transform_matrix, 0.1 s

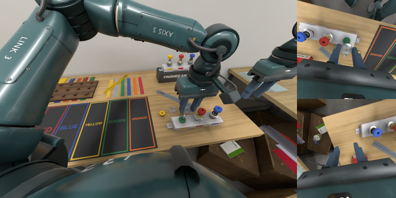R 464 -274 141, -1 -1 -100, -40 92 0, 41. L 361 -55 112, 0 0 -100, -38 93 0, 33. Base. Head 15 45. Camera 108 21 384, 68 18 -71, 26 -97 0
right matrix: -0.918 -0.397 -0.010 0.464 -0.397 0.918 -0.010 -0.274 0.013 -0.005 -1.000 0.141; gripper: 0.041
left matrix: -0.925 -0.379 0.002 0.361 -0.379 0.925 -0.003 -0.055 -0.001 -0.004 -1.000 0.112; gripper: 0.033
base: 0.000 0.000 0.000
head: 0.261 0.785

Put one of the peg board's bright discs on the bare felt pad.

right matrix: -0.918 -0.397 -0.010 0.464 -0.396 0.918 -0.010 -0.274 0.013 -0.005 -1.000 0.141
left matrix: -0.925 -0.379 0.002 0.362 -0.379 0.925 -0.003 -0.055 -0.001 -0.003 -1.000 0.107; gripper: 0.000
